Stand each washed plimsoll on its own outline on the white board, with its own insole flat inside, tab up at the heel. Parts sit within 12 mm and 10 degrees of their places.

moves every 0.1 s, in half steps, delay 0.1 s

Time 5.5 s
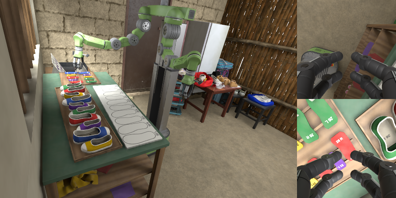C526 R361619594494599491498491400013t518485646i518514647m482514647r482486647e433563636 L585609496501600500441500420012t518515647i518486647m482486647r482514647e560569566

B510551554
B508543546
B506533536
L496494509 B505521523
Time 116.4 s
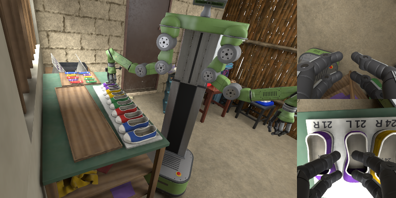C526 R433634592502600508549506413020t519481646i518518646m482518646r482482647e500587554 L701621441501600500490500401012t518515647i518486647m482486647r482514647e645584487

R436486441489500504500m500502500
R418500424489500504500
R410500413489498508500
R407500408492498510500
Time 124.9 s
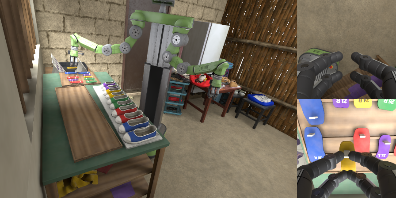C526 R332627641488599494549501413005t519490646i518511645m482506647r482496647e414579643 L642621543501600500490500400012t518515647i518486647m482486647r482514647e587584589

R588498420501500494500
R594500417501500494500
R594500419503500493500
R597500420503500493500
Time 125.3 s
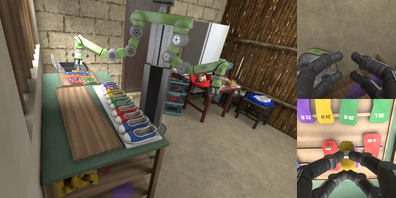C526 R353626621492600496549501413005t519490646i518511645m482506647r482496647e431588634 L643621543501600500490500400012t518515647i518486647m482486647r482514647e586584589

R597500422503500493500
R597502422501500494500
R599502424501500494500
R602502425502500491500i500482492
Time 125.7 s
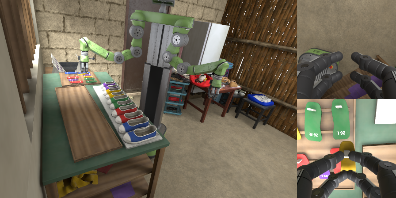C526 R374627605495600498549501413005t519490646i518511645m482506647r482496647e445591629 L643621543501600500490500400012t518515647i518486647m482486647r482514647e586584589

R602500427
R601500430503498493500
R603502433502498491500
R605502433
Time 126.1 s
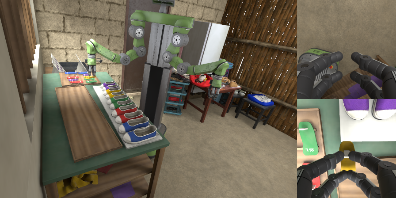C526 R393626591498600500549501413005t519490646i518511645m482506647r482496647e455592628 L643621543501600500490500400012t518515647i518486647m482486647r482514647e586584589

R606502435501500494500
R606500437503500493500
R606500439503500493500
R609504440502500491500
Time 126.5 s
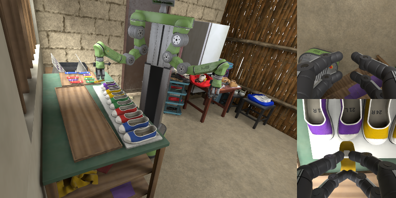C526 R418626575502600502549501413005t519490646i518511645m482506647r482496647e466590628 L643621543501600500490500400012t518515647i518486647m482486647r482514647e587584589

R609506442
R609506444501500494500
R608504447501500494500
R601506454503500493500
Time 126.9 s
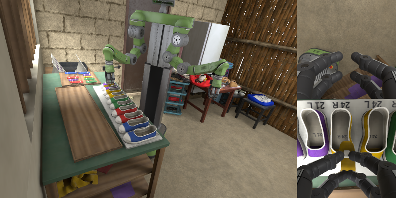C526 R442627563505600504549501413005t519490646i518511645m482506647r482496647e470589627 L643621543501600500490500400012t518515647i518486647m482486647r482514647e587584589

R586506461501500494500
R562506474
R538504485499500496500
R517502495
